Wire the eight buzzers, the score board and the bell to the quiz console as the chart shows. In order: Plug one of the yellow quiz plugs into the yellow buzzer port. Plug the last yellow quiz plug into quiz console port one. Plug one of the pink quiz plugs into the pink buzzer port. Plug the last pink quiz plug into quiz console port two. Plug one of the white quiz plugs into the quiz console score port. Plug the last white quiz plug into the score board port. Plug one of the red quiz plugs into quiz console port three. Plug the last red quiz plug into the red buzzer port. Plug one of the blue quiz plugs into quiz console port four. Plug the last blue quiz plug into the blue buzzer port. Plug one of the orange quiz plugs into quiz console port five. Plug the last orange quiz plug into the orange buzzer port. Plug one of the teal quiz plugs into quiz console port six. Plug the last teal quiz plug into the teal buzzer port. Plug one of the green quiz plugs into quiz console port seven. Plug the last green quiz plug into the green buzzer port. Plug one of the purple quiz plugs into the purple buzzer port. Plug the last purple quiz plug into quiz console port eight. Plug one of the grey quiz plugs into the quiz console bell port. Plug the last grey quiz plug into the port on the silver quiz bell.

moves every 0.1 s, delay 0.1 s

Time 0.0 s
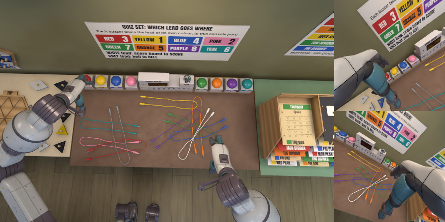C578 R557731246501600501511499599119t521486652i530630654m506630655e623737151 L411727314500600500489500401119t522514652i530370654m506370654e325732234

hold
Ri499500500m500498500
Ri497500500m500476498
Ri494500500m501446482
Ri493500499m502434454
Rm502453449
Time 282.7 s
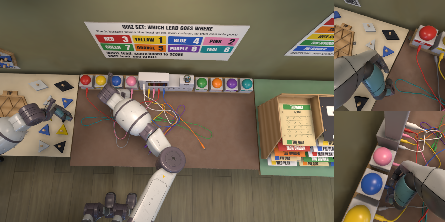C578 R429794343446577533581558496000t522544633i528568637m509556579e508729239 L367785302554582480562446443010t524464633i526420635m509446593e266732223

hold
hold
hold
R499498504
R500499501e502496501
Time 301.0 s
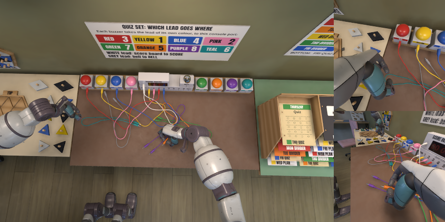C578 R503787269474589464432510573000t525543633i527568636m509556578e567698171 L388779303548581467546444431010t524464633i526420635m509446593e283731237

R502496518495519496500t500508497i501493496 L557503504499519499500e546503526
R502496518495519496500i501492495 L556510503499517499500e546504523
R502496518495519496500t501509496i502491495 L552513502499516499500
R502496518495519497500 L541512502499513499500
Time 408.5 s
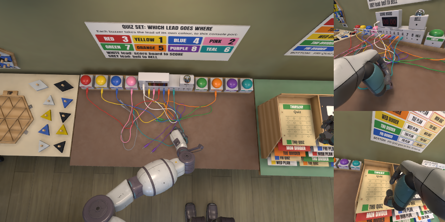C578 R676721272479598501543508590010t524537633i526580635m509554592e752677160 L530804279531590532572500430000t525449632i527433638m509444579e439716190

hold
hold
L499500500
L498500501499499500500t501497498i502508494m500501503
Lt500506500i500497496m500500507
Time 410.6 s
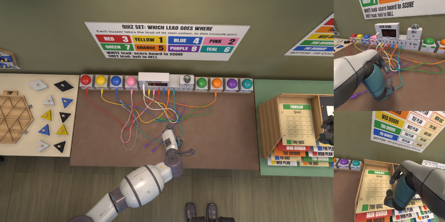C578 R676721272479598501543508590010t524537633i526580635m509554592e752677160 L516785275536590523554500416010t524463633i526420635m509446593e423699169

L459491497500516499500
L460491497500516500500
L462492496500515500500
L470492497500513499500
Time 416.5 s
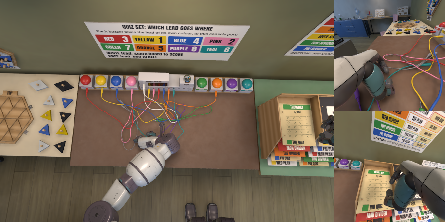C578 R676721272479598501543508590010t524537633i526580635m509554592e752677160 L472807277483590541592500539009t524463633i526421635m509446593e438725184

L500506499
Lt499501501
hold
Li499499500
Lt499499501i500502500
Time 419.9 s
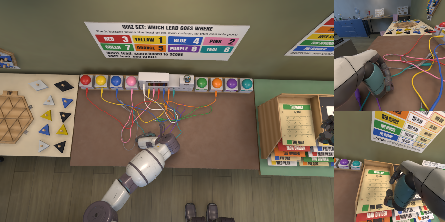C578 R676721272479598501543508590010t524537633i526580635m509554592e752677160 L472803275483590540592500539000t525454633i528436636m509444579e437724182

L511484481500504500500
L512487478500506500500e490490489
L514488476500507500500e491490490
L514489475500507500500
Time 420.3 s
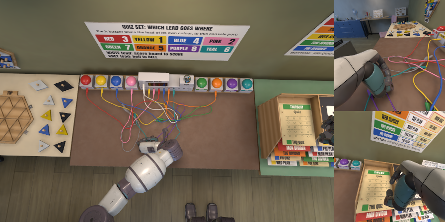C578 R676721272479598501543508590010t524537633i526580635m509554592e752677160 L478796266486590542595500532000t525454633i528436636m509444579e433720178

L515490476499507500500t500495498i501506496
L513491479499506500500t500494498i501507496
L511492483500505500500t500493497i501508495
L506497490500503500500
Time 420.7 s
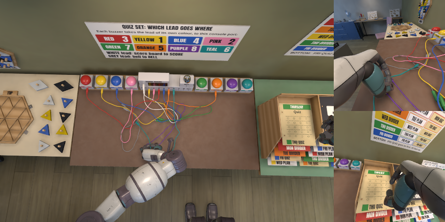C578 R676721272479598501543508590010t524537633i526580635m509554592e752677160 L484792257490590543597500524000t525454633i528436636m509444579e430719174

Lt500496498i501506496
Li501505497
hold
hold
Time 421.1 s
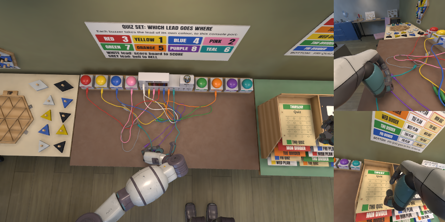C578 R676721272479598501543508590010t524537633i526580635m509554592e752677160 L484792257490590543597500523000t525454633i528436636m509444579e430718174

hold
L505495499500504500500
L510490499500508500500
L514485499500512500500
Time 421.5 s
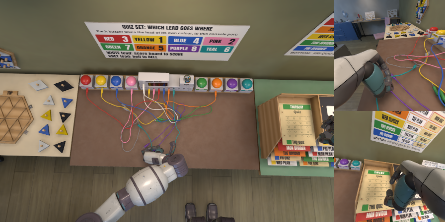C578 R676721272479598501543508590010t524537633i526580635m509554592e752677160 L486790256492590543598500518000t525454633i528436636m509444579e429718173

L517483500500515500500
L518481500500516500500e494487496
L518481499500516500500e494486496
L519482499500516499500
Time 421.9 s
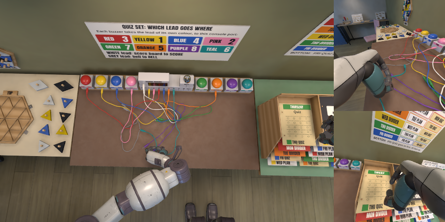C578 R676721272479598501543508590010t524537633i526580635m509554592e752677160 L493783256501590544600501496000t525454633i528436636m509444579e427713172

L520483500500516499500t500495498
L522482502500516499500
L525482503500516500500t500496498
L529483503500516500500
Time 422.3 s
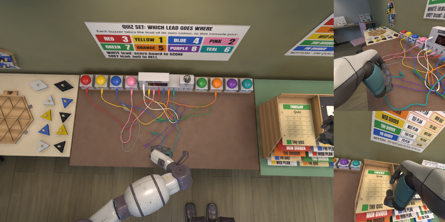C578 R676721272479598501543508590010t524537633i526580635m509554592e752677160 L503776257511590542597500474000t525454633i528436636m509444579e426710171

L532484505500516500500e503496509
L536484506500516499500e505496512
L538484507500516499500e507498514
L540485508500517499500t500495498i501506496e509501516
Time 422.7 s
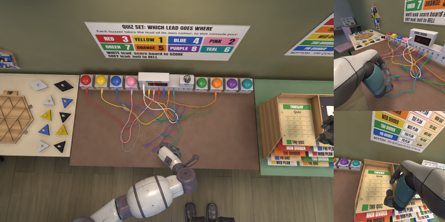C578 R676721272479598501543508590010t524537633i526580635m509554592e752677160 L517769259520590539589500454000t525454633i528437636m509444579e428709176

L541487509500517500500t500494497i501507496e511502519
L543488510500516500500t500493497e513503522
L542489512500514499500t501492496i502508495e515503523
L541493512500513499500t501491496i502509494e516505523
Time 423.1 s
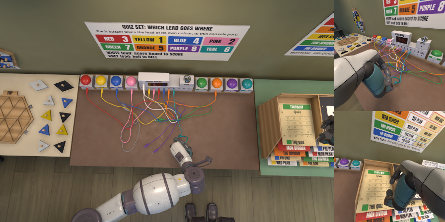C578 R676721272479598501543508590010t524537633i526580635m509554592e752677160 L532765262527590534578500437000t525454633i528437636m509444579e434710185

L540495513500512499500e517505524
L540497514500511499500e519506524
L539499515500510499500e521506524
L538500515501510500500t500492496i501508495e522507523
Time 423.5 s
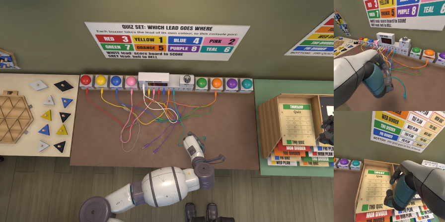C578 R676721272479598501543508590010t524537633i526580635m509554592e752677160 L551763268533590528565499424000t525454633i528437636m509444579e442713195

L537502515501509500500t501491496i502509494e522507523
L537503515500508499500e523507523
L537503515500508499500e523506521
L534506514501508499500t499490495e522506518
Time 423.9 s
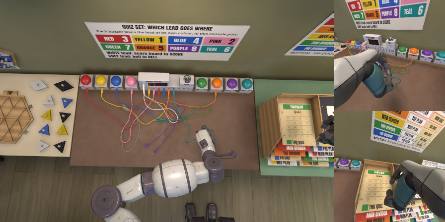C578 R676721272479598501543508590010t524537633i526580635m509554592e752677160 L564764274536590524557499418000t527454633i533438635m509444579e451716205

L530511513501508500500e519507515
L520519507500506500500e512510508
L509525503500504500500e505512500
L499528498e498512493
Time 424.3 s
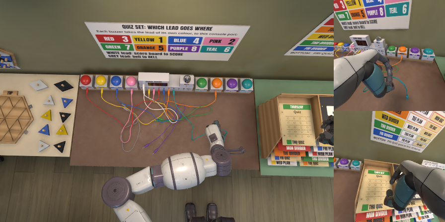C578 R676721272479598501543508590010t524537633i526580635m509554592e752677160 L575771278538590520548500412000t527454633i534438635m509444579e457719209

L492527496t498491496i496507496e494511489
L489527494t498494497i496505497e491510487
L488526494t498496498i497504497e491509487
L488526493t500495498e490508487
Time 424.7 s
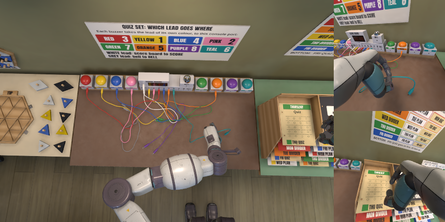C578 R676721272479598501543508590010t524537633i526580635m509554592e752677160 L572782276538590520547500412000t524454634i529437636m509444579e454723205

L487524493e489507487
L486525492e489507486
L485523492e489506485
L484522492e488505485
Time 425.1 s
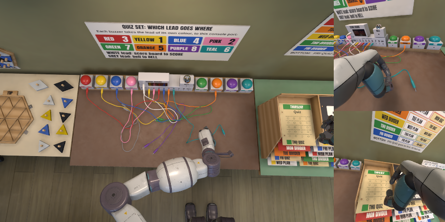C578 R676721272479598501543508590010t524537633i526580635m509554592e752677160 L566791273538590520547500412000t524454633i528436636m509444579e451726199

L484523491e488504485
L484523490e489505485
L483521492e489503485
L485520492e490503487
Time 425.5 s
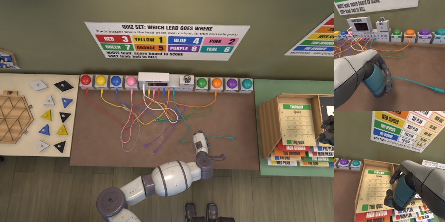C578 R676721272479598501543508590010t524537633i526580635m509554592e752677160 L561799270538590521548500412000t524454634i528436636m509444579e446728193

L487517493
L492510496
L497504498
hold
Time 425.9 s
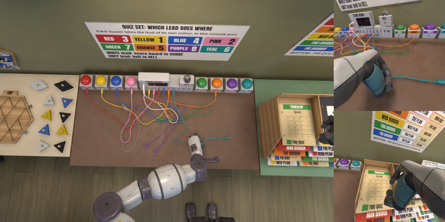C578 R676721272479598501543508590010t524537633i526580635m509554592e752677160 L556805267539590521548500412000t524454634i528436636m509444579e444728190

hold
hold
hold
hold
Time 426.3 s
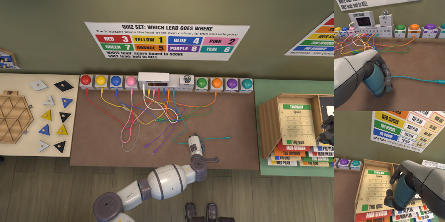C578 R676721272479598501543508590010t524537633i526580635m509554592e752677160 L556805267538590521548500412000t524454634i528436636m509444579e444728190

hold
L501500501
hold
hold
hold
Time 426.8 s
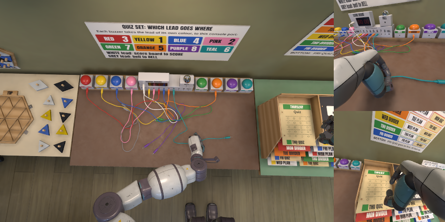C578 R676721272479598501543508590010t524537633i526580635m509554592e752677160 L556805267538590520548500412000t524454634i528436636m509444579e444728190

hold
Lt501497498i501504497m500500501
Lt500502499i499496499m500501506
Lt500507500i498487500m500499509
Lt500509500i498484500m500501511
hold
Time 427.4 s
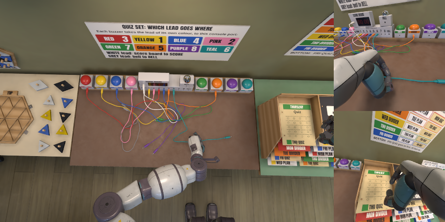C578 R676721272479598501543508590010t524537633i526580635m509554592e752677160 L556805267538590521548500412004t524460633i527425635m509444588e444728190

Lm499501505
Li500499500
Lm500500501
hold
